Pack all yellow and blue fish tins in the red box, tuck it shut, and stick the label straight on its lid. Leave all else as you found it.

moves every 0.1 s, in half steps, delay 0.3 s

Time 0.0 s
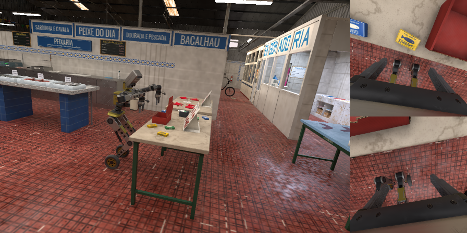C515 R413653818500600500487500401110e367608763 L456638886500600500487500401110e433593954

hold
R500496500 L500496500
R500488500e500488500 L500488500e500488500
R500476500e500474500 L500476500e500474500
R500464500e500462500 L500464500e500464500
R500456500e500458500 L500456500e500458500
R500446500e503454501 L500446500e499452498
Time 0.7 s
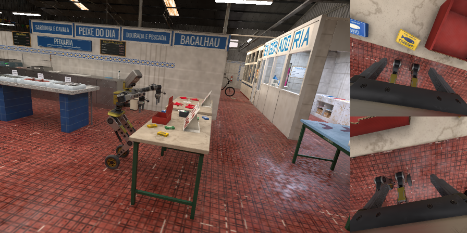C515 R413651818500600500487500401110e367608763 L456636886500600500487500401110e433593954

R500448500e501454502 L500448500e499452498
R500456500e500458500 L500456500e500456500
R500460500e500458500 L500460500e500458500
R500458500e500458500 L500458500e500458500
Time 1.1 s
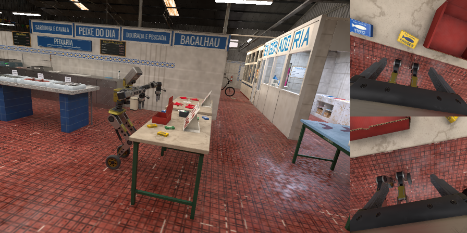C515 R413641818500600500487500401110e368599763 L456626886500600500487500401110e433584954

R500458500e500458500 L500456500e500458500
R500458500e500458500 L500456500e500458500
R500462500e500458500 L500462500e500460500
R500460500e500460500 L500462500e500460500
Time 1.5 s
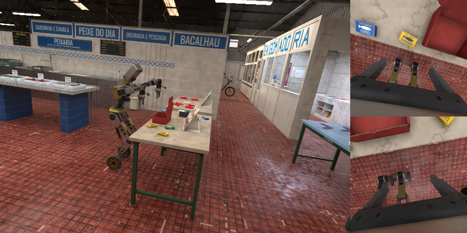C515 R413630818500600500487500401110e368587763 L456615886500600500487500401110e433572954

R500460500e500460500 L500462500e500460500
R500458500e500460500 L500458500e500460500
R500462500e500460500 L500460500e500460500
R500460500e500460500 L500460500e500460500
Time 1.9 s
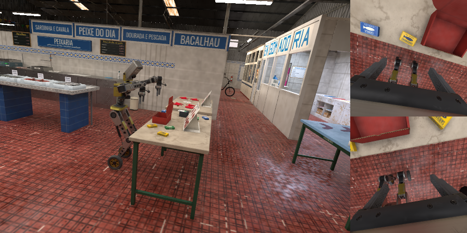C515 R413623818500600500487500401110e368581763 L456608886500600500487500401110e433565954

R500460500e500460500 L500462500e500460500
R500462500e500462500 L500464500e500462500
R500470500e500464500 L500470500e501466502
R500482500e499472498 L500480500e503474501
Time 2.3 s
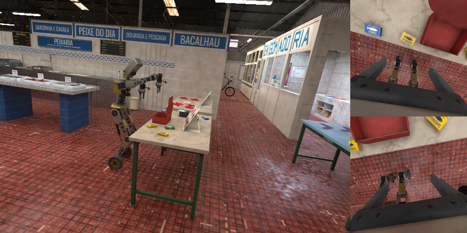C515 R413614818500600500487500401110e368572763 L456599886500600500487500401110e433557954

hold
hold
hold
hold
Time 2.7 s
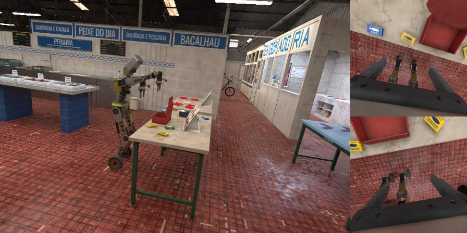C515 R413609818500600500487500401110e368564763 L456593886500600500486500401110e433549954

hold
hold
L498500497498498501500
L494502490495496503500
L490504483490494506500
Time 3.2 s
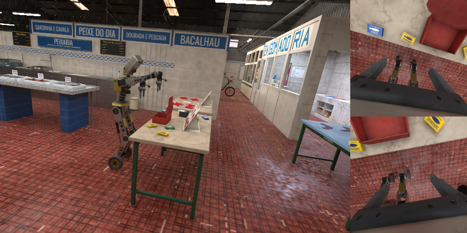C515 R413609818500600500487500401110e367564763 L456594886500600500487500401110e433549954

L484506475483490510500
L479506466477486513500e501508511
L474502457475482516500e500508512
L468498451470478521500e502514512
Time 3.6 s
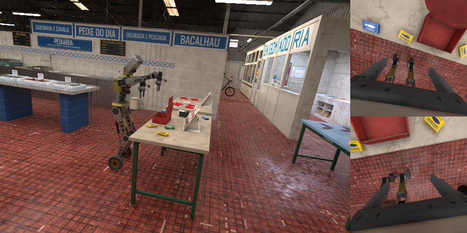C515 R413609818500600500487500401110e368564763 L454594883497600494490494401110e433550954

L463492445465474528500e503518514
L461484442462468535500e503524519
L461474437461464540500e503526519
L460462435460460547500e502524520
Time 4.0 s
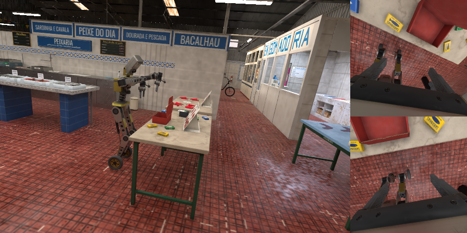C515 R413609818500600500487500401110e368564763 L448595874486595473507474404110e434553956

L463450438459458555500e501526522
L470438441459454562500e500530525
L480426447461452570500e500534525
L494416456462450580500e498534526
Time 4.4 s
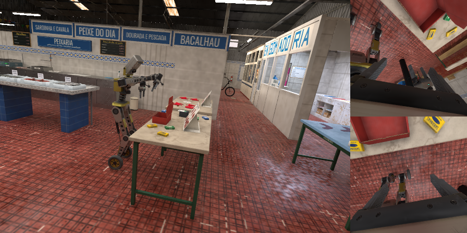C515 R413609818500600500487500401110e368564763 L438587859469572438549456425110e434559961

L509410467462450588500
L528408480463452594500
L547412494465454602500
L564422508464454609500
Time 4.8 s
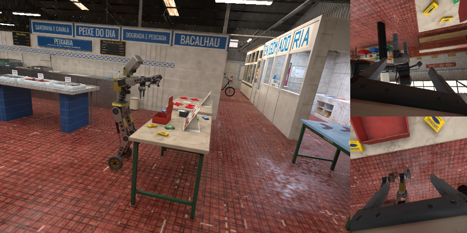C515 R413609818500600500487500401110e368565763 L436569849468531410590481461110e434566966

L581436522465456613500
L593454535466458615500
L602478548465460618500
L605504558465462618500
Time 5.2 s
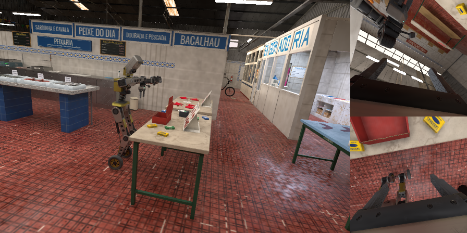C515 R413609818500600500487500401110e368565763 L447554849489493401590541488110e433572971

L604530568464462616500
L595554576465460613500e482536529
L580578579466460612500e481530527
L566596582466458608500e481526527
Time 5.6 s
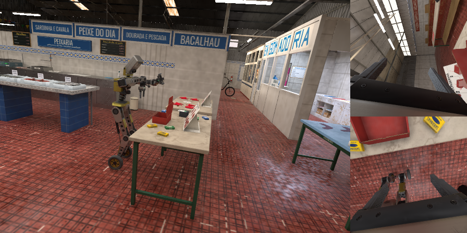C515 R413609818500600500487500401110e368565763 L469551860533478408530595488110e430579977

L547610584468456603500e480528525
L526620584472454598500e480526525
L507622583476454593500e480520522
L488622582480454587500e480516522
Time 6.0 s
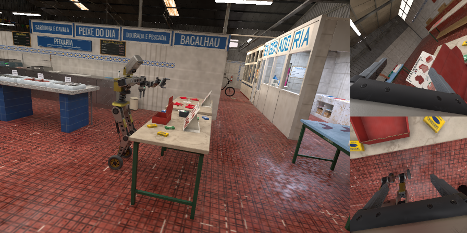C515 R413609818500600500487500401110e368564763 L485569878569500428459583461110e426586983

L471618580485452579500
L457610579490452572500
L447598573493454566500
L439586568497458561500
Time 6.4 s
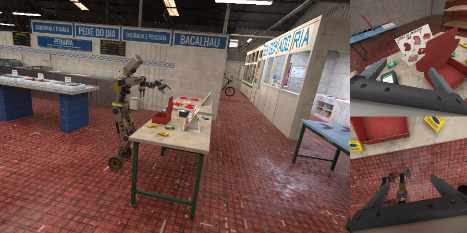C515 R413609818500600500487500401110e367564763 L485595896577541450437535431110e422590989

L437574564501460555500
L437562560505464545500
L441550554506468540500e487510510
L447540548508472535500
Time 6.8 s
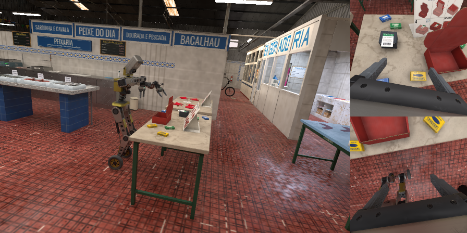C515 R413609818500600500487500401110e368564763 L473615911562573471454504411110e417593993

L452530541507476528500
L459522534507480521500
L467516527507484517500
L476512518505490513500
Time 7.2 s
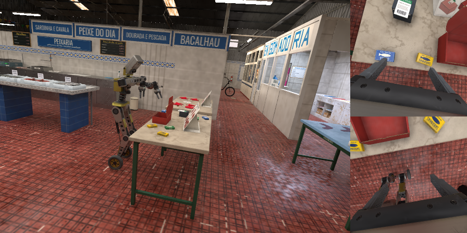C515 R413609818500600500487500401110e368564763 L459626923542590488478498403110e414595996

L485506510502494508500
hold
hold
hold
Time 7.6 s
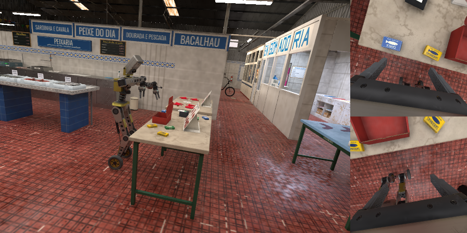C515 R413609818500600500487500401110e368564763 L453629928534594495486500401110e413595997

hold
R500502504503502501500
R500504512507506501500
R498506522511510503500 L500502500
R497508531515514503500
R498510542521520504500
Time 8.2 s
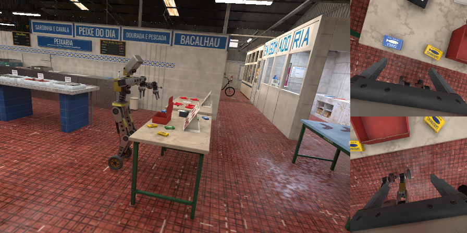C515 R413609819500600501486501401110e367565763 L453629928534594495487500401110e413595997

R496510550527524508500
R496508559534530511500
R497504568537536514500
R498498574540542519500
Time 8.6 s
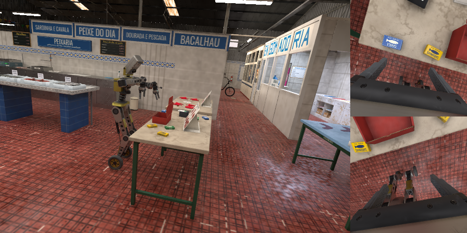C515 R412611827498599514473513405110e368566763 L453629928534594495486500401110e413595997

R498492579544546526500
R502484581548552533500
R507476583551558538500
R512468580553564546500
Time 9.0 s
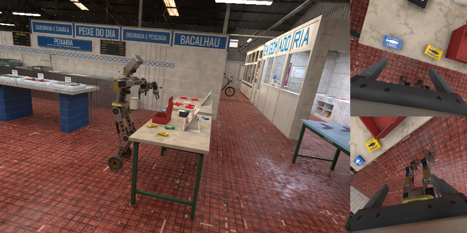C515 R412611841494590542446533423110e369569763 L453629928534594495486500401110e413595997

R523460574555566554500
R533454564556568563500e497528499 Le500500500
R547452552559572573500e497528499
R560454538563574580500e496526500
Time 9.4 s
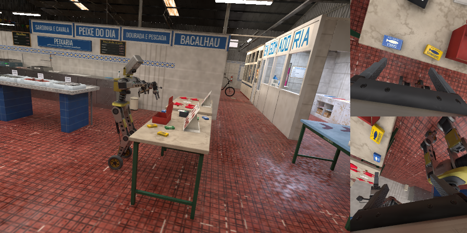C515 R414606859496566575410530468110e369572763 L453629928534594495486500401110e413595997

R572460519563574584500e492526498
R581470498564572590500e493526499
R590484480566572594500e494528501 L500500500
R593502462569574595500e491528500
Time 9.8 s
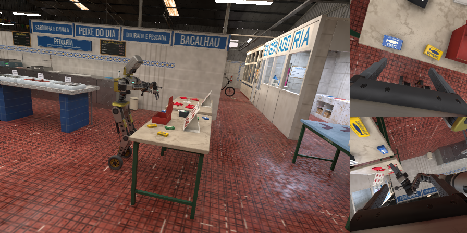C515 R424596869515531594405478523110e368578763 L453629928534594495487500401110e413595997

R591518445570574594500
R587536431572574593500
R579550420572574588500e495524503
R569560414571574582500e499518503
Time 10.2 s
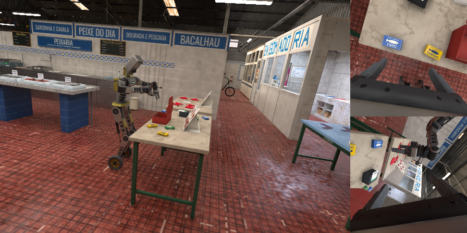C515 R443594864552509585463413532110e367583763 L453629928534594495486500401110e413595997

R554564413570574576500
R538566417564574570500
R524562425558572564500
R510556435555568558500
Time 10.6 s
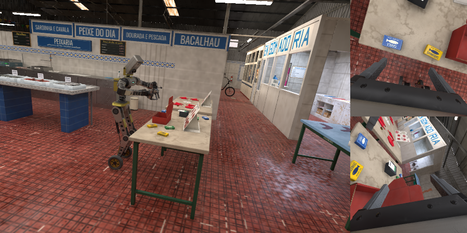C515 R458603849581514557524404489110e366587763 L453629928534594495486500401110e413595997

R498552446551564554500
R487546459544560551500
R477538471538554548500
R469532481531550544500e524514510
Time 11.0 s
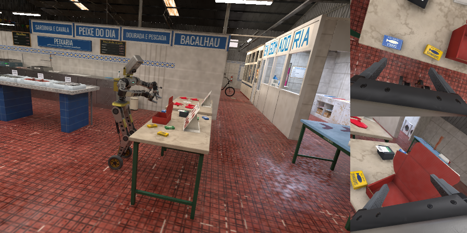C515 R464618831589542519542445427110e369591765 L453629928534594495486500401110e413595997

R462526489528544542500e523516512
R457522496523538542500
R456516499519534538500
R455510502514528533500
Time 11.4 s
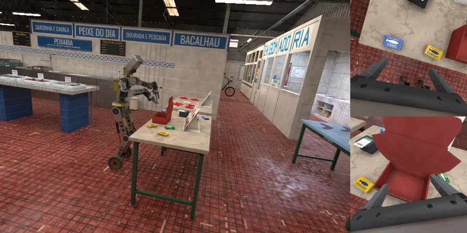C515 R458626826573568502520481404110e374594767 L453629928534594495487500401110e413595997

R456506504510524531500
R460504502508520527500
R465502503506516524500e511510508
R471500502503512519500
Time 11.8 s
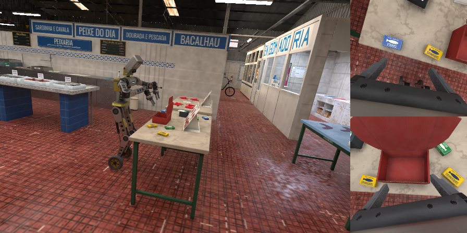C515 R448629826553585497500497400110e379594769 L453629928534594495486500401110e413595997

R476500502502510515500
R485500502501506511500
R492500502
R496500500501502502500
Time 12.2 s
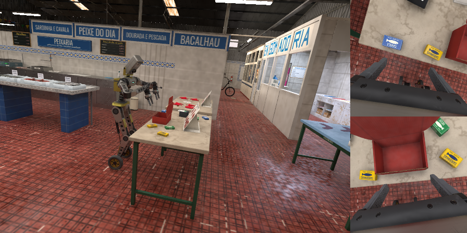C515 R442629826539592496490500401110e380595771 L453629928534594495486500401110e413595997

hold
hold
hold
B500500499
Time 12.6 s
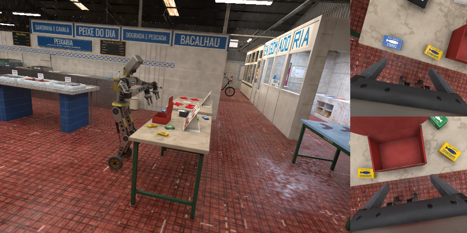C515 R439629826534594495486500401110e381595771 L453629928534594495486500401110e413595997

B500500495
B501500490
B502500484
B502500478
B502500473
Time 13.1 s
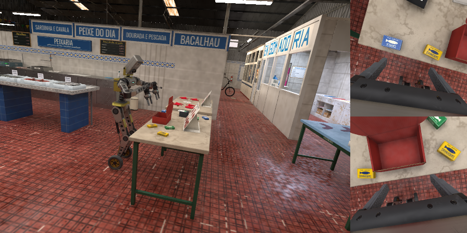C515 R439629825534594495485500401110e380595771 L454629927534594495486500401110e413595997

B503500468
B503500463
L502500499 B503500458
R499500498 B504500453
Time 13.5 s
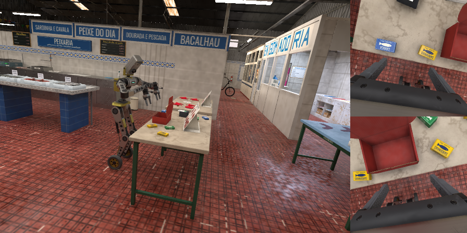C515 R435629819534594493478500402110e374595769 L457629919534594492479500402110e420595992

B505500448
B505499444
L499500498 B505499440
B505500436
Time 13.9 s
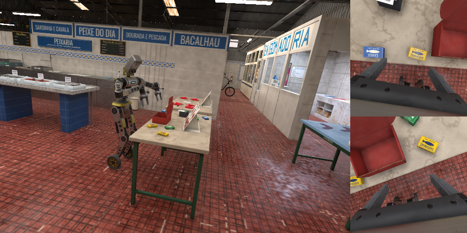C515 R426629807532594488466500406110e360595765 L461629903532594488466500406110e434595981

B506500432
B506500429
R499500498 B506499426
B506499423
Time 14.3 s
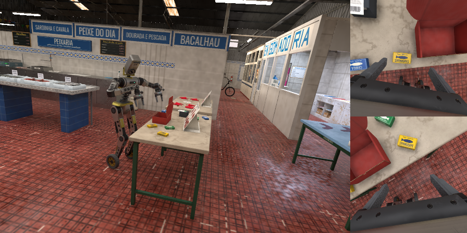C515 R411629793530594483449500414110e339595764 L463629881529594482449500414110e450595963

B507500421
B507500418
L502500499 B507500416
B507499415
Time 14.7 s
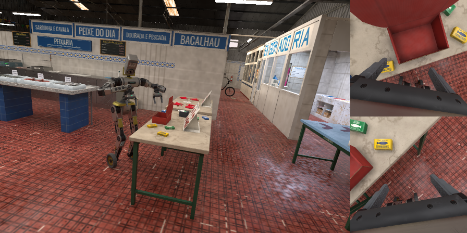C515 R390629779525594476431500428110e314595767 L460629854525594476431500427110e466595937

B507499414
B508499414
B508500413
B507500413
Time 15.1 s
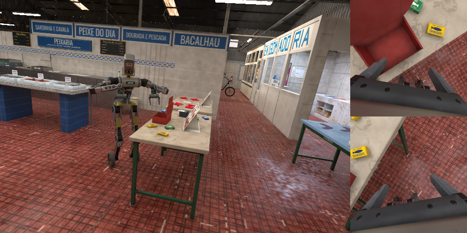C515 R360629770517594470414500450110e280595782 L449629821517594470414500449110e478595896

B507499413
B507499414
B507499414
B507500416
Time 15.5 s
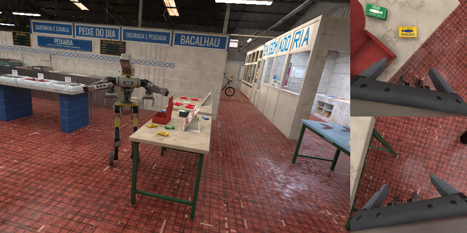C515 R335629768510594467404500471110e263595796 L433629798510594467404500470110e479595869

B507500418
B507500420
B507499422
B507499425
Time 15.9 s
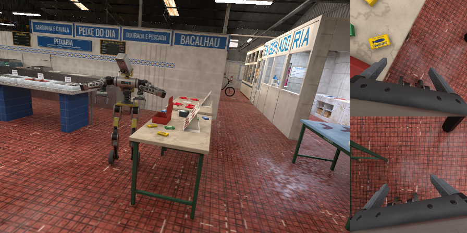C515 R304629775501594466400500499110e240595825 L406629776500594466400500499110e469595827

B506499428
B505500431
B505500434
B505500438
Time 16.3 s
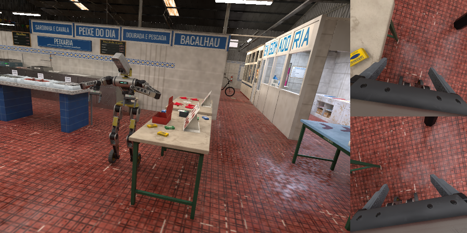C515 R283629785494594466402500519110e232595843 L384629765493594466402500519110e457595805

B505500443
R502500499 B505500447
B504500452
B504500456
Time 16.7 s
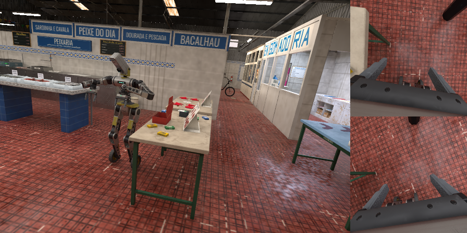C515 R266629798487594468407500537110e227595866 L361629759487594468407500537110e440595784

L501500502 B503500461
L503500501 B503500466
B503500472
B502500477
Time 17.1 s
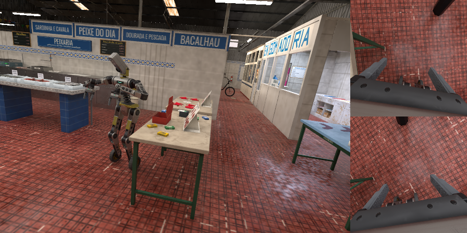C515 R256629809483594470413500550110e227595882 L344629758483594470413500550110e425595771

B501500482
R502500499 B501500487
B501500493
hold
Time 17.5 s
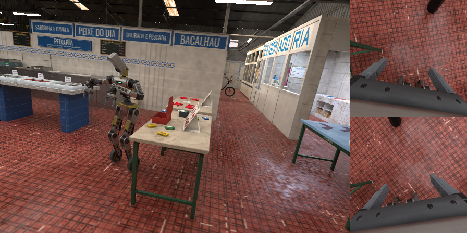C515 R250629816481594472418500557110e227595892 L335629758480594472418500557110e416595764

L502500499 B503500503
B508500506
R499500498 B513500509
B517500511
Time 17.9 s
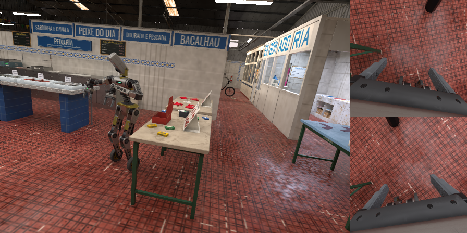C515 R249629817480594472419500558110e227595894 L333629758480594472418500558110e413595762

B521500514
B526500517
B530500520
B534501523
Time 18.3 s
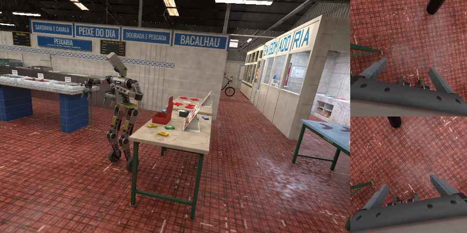C515 R247629808481594471417500556110e223595884 L333629752481594471417500555110e413595758

B538501525
B542501528
B545501530
R499500498500498500500 B548502533
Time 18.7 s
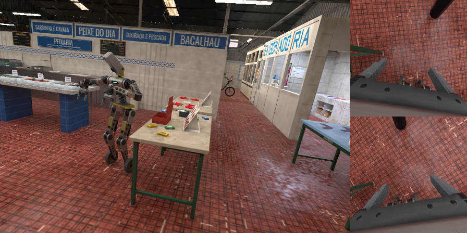C515 R244629789483594470413500550110e214595864 L333629739483594470413500550110e412595751

B552502535
B555502538
B558502539
B561502541
